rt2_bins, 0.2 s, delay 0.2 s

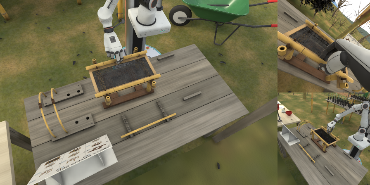R 414 -341 197, 7 -1 -100, 99 8 7, 17, tips 22 47 176, 34 86 178, 9 86 178, -15 61 79, -31 60 72. Base. Camera 1233 -508 1189, -45 20 -87, 31 95 6

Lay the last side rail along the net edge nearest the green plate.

0 128 128 128 128 128 128 215 128 125 129 128 131 128 128 131 129 128 128 128 128 128 128 128 128 128
